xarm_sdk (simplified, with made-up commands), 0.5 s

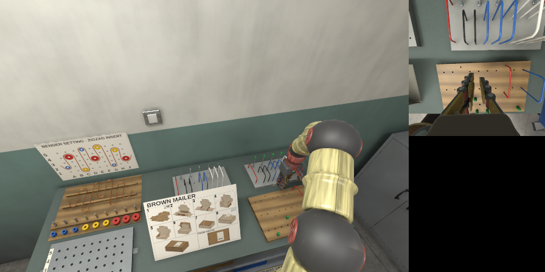R 535 -392 1002, 0 1 -100, 0 -100 -1, 14. Base. Camera 60 164 1898, 72 -19 -67, -25 -97 0
arm.set_servo_cartesian([534.8, -391.9, 1002.1, -179.4, 0.3, -0.3])
arm.set_gripper_position(90)
base.move(0.0, 0.0, 0.0)

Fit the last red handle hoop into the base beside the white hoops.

arm.set_servo_cartesian([497.4, -492.7, 976.7, -179.9, 0.3, -0.3])
base.move(0.0, -0.1, 0.0)
